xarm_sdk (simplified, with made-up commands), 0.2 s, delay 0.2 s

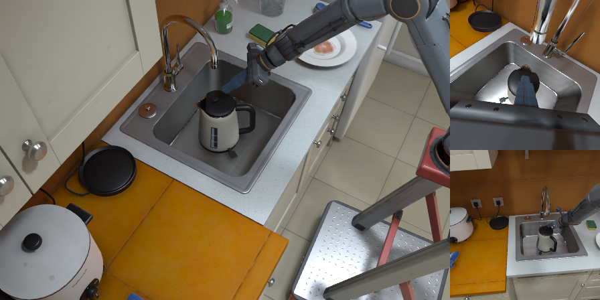R 741 -1 1017, 61 32 -72, 46 -89 -1, 0. Camera 279 930 2189, 25 -50 -83, -89 -46 1
arm.set_servo_cartesian([740.5, -0.9, 1016.6, -179.6, -43.7, 27.1])
arm.set_gripper_position(0)

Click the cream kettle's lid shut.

arm.set_servo_cartesian([773.5, 15.6, 984.7, -179.7, -43.9, 27.3])
